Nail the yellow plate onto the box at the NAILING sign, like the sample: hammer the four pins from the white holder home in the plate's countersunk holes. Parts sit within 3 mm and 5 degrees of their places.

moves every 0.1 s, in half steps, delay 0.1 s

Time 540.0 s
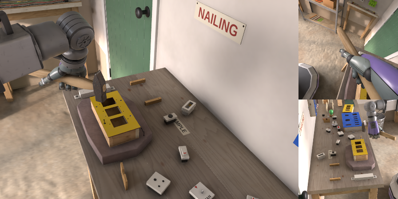C538 R442610383487592463472533590000t577585582i522533567m505531572r489530571l473533563e441557360

R500676493
R499564494l500500498
R502376501
R499342502m500500494r500499495
R498444496
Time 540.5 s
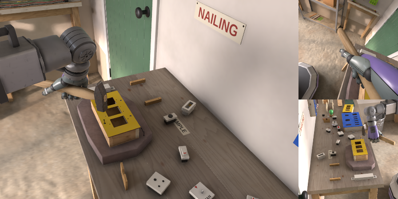C538 R442614383488592463472532590000t577585582i522533567m505531571r489530571l473532562e441564360

R499594494l500500498
R500670493
R499554497
R501376503
R499342502
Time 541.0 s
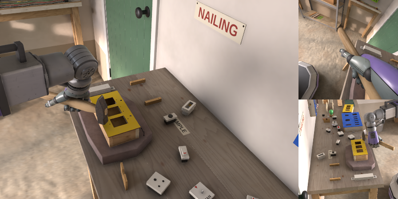C538 R442625383487592463472533590000t578585582i522533567m505531571r489530571l474532562e441573360

R498424496
hold
hold
hold
hold
hold
